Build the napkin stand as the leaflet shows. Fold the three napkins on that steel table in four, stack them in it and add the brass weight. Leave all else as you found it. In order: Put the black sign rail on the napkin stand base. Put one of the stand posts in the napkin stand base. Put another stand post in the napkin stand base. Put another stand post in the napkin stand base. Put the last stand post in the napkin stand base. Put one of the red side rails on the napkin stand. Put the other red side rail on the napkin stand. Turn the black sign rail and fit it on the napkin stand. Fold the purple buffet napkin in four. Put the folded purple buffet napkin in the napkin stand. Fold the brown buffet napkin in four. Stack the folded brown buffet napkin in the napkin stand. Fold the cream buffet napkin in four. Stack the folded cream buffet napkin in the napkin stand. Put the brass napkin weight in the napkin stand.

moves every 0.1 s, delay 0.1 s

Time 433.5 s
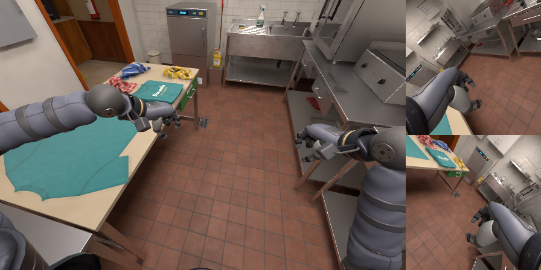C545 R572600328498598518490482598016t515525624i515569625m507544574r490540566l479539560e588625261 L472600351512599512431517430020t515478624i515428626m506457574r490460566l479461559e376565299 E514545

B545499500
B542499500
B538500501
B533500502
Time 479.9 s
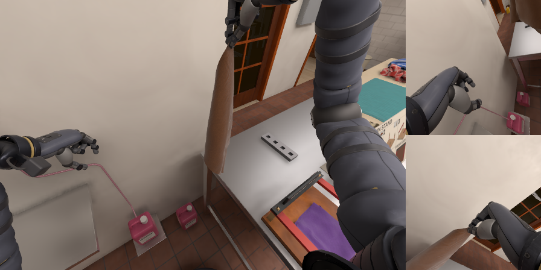C545 R515533357480593532450462578000t515541625i517551626m506545562r490543556l478542551e576567329 L417600324504598517473518405020t515478624i515428626m506457574r490460566l479461559e396622252 E485545

B520499431
B518499437
B515499444
R500499497 B512499454
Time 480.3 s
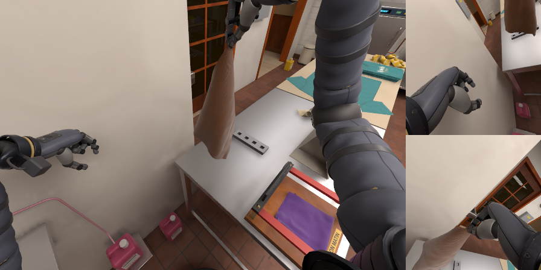C545 R515534357480593531450463578000t515541625i517551626m506545562r490543556l478542551e579567327 L417600324505599517473517405020t515478624i515428626m506457574r490460566l479461559e397622253 E485545

L499500498 B509499465
B506500478
B502500490
R498499498 L498499498
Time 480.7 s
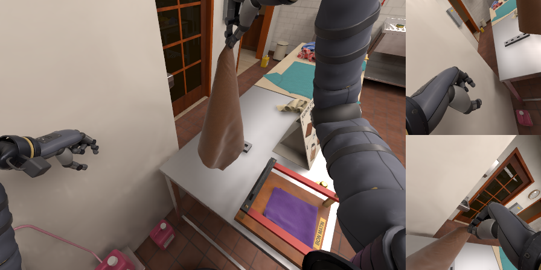C545 R515534357480593531450463578000t515541625i517551626m506545562r490543556l478542551e576567328 L417600324504599517473517405020t515478624i515428626m506457574r490460566l479461559e396622250 E485545

L499499497
hold
R500500501
hold
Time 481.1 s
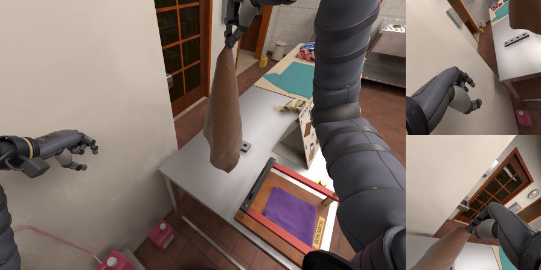C545 R514533357480593532450462578000t515541625i517551626m506545562r490543556l478542551e576567329 L417600324504598517473518405020t515478624i515428626m506457574r490460566l479461559e396622251 E485545

hold
hold
hold
hold
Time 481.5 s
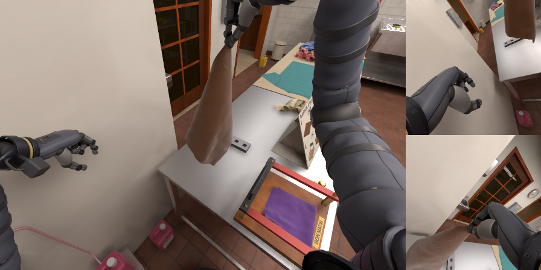C545 R514534357480593531450463578000t515541625i517551626m506545562r490543556l478542551e576567329 L417600324504598517473517405020t515478624i515428626m506457574r490460566l479461559e396622250 E485545

hold
hold
hold
hold
